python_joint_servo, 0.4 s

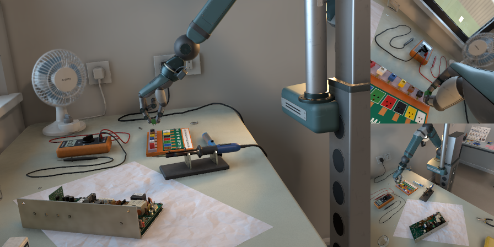R joints -75 31 106 4 0, 199 577 61, 1 2 -100, 26 97 2, 1, tips 15 36 123, 16 58 124, 6 45 63. Torso joints 491. Base. Camera -1140 653 417, 95 -12 -27, -15 -98 -9
arm.servo_j([-1.309, 0.548, 1.858, 0.067, 0.001])
arm.gripper.move(0.001)
arm.move_thumb(0.015, 0.036, 0.123)
arm.move_index(0.016, 0.058, 0.124)
arm.move_middle(0.006, 0.045, 0.063)
torso.move(0.491)
base.move(0.000, 0.000, 0.000)

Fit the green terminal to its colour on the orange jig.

arm.servo_j([-1.418, 0.472, 2.003, -0.004, 0.067])
arm.gripper.move(0.000)
arm.move_thumb(0.017, 0.049, 0.119)
arm.move_index(0.018, 0.047, 0.120)
arm.move_middle(0.006, 0.045, 0.062)
